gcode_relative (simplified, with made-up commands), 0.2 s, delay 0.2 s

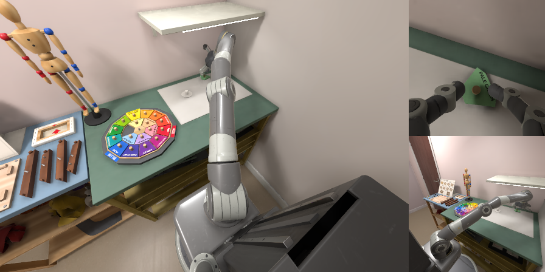R 829 -395 60, 57 13 -81, 28 -96 4, 33, tips 0 -30 176, 30 123 158, 0 27 178, -30 124 157. Base. Camera 4 118 555, 52 -32 -79, -52 -85 0

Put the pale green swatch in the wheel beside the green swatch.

G91 G1 X0.1 Y-0.1 Z-5.8 A0.0 B0.0 C0.0 S19.8
M100 (thumb) 0.0 2.7 0.0
M100 (middle) 0.0 -3.8 0.0
